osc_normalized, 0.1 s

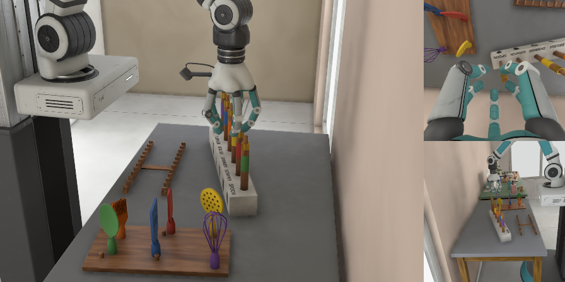R 508 -113 231, 0 0 -100, 71 71 0, 44, tips 0 -30 147, 29 -9 147, 18 25 146, -18 25 147, -29 -9 147. Base. Camera 723 -1165 669, -22 89 -41, 97 24 0

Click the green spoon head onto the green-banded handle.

[-0.035, -0.038, 0.008, 0.012, -0.005, -0.128, 0.44, 0.000, 0.000, 0.000, 0.000, 0.000, 0.000, 0.000, 0.000, 0.000, 0.000, 0.000, 0.000, 0.000, 0.000, 0.000, 0.000, 0.000, 0.000]
